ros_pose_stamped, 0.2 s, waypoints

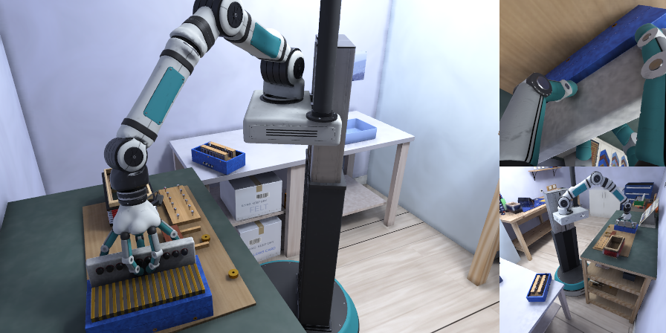R 344 604 945, -9 20 -97, -42 88 22, 26, tips 0 -24 146, 90 -29 144, 11 17 145, -10 16 146, -91 -29 144. Base. Camera 36 1231 1510, 10 -89 -44, -99 -10 -1
pose: {position: {x: 0.3440, y: 0.6040, z: 0.9450}, orientation: {x: 0.221, y: -0.969, z: -0.110, w: 0.024}}
gripper: {position: 0.0264}
thumb: {thumb_x: 0.0000, thumb_y: -0.0245, thumb_z: 0.1461}
index: {index_x: 0.0902, index_y: -0.0293, index_z: 0.1441}
middle: {middle_x: 0.0110, middle_y: 0.0167, middle_z: 0.1455}
ring: {ring_x: -0.0100, ring_y: 0.0164, ring_z: 0.1462}
little: {little_x: -0.0907, little_y: -0.0293, little_z: 0.1442}
base: {forward: 0.0000, left: 0.0000, turn_left: 0.000}

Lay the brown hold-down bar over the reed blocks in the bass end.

pose: {position: {x: 0.3437, y: 0.6035, z: 0.9449}, orientation: {x: 0.221, y: -0.969, z: -0.111, w: 0.024}}
gripper: {position: 0.0503}
thumb: {thumb_x: 0.0000, thumb_y: -0.0375, thumb_z: 0.1461}
index: {index_x: 0.1072, index_y: -0.0353, index_z: 0.1341}
middle: {middle_x: 0.0190, middle_y: 0.0267, middle_z: 0.1465}
ring: {ring_x: -0.0190, ring_y: 0.0274, ring_z: 0.1462}
little: {little_x: -0.1037, little_y: -0.0333, little_z: 0.1362}
